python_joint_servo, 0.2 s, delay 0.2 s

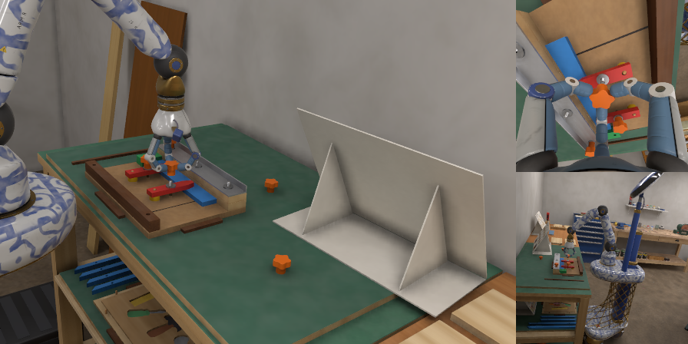R joints -3 17 -11 121 4 42 -141, 436 -51 98, 1 -1 -100, -64 77 -1, 28, tips 0 -23 132, 19 10 131, -19 11 132. Torso joints 530. Base. Camera -132 -1052 593, 59 71 -39, 79 -61 8
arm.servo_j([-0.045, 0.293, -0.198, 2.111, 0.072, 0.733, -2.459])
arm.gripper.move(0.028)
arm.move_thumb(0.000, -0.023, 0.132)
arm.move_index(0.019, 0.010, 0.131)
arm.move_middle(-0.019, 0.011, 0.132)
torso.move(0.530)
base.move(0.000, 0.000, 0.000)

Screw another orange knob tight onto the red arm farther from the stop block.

arm.servo_j([-0.061, 0.283, -0.157, 2.129, 0.055, 0.719, -2.730])
arm.gripper.move(0.014)
arm.move_thumb(0.000, -0.020, 0.130)
arm.move_index(0.014, 0.009, 0.129)
arm.move_middle(-0.012, 0.008, 0.128)
